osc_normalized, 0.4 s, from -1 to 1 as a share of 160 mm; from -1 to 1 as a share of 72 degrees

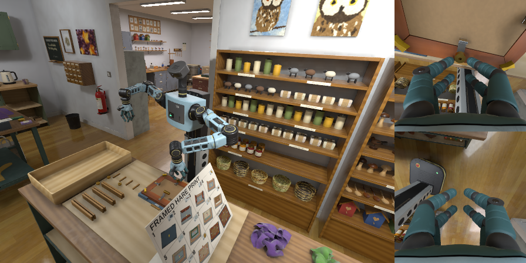R 322 -371 213, 0 0 -100, 38 -92 0, 12, tips 18 -14 131, 19 14 131, -19 14 131, -19 -14 131. L 346 331 71, -18 -9 -98, 47 -88 0, 22, tips 18 19 131, 19 -19 131, -19 -19 131, -19 19 131. Base. Camera 898 1031 787, -63 -65 -42, -73 69 4

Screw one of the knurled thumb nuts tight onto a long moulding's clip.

[0.000, 0.000, 0.000, 0.000, 0.000, 0.000, 0.79, 0.000, 0.000, 0.000, 0.000, 0.000, 0.000, 0.000, 0.000, 0.000, 0.000, 0.000, 0.000, 0.090, -0.034, 0.006, 0.000, -0.001, 0.704, 0.61, 0.000, 0.000, 0.000, 0.000, 0.000, 0.000, 0.000, 0.000, 0.000, 0.000, 0.000, 0.000, 0.000, 0.000, 0.000]
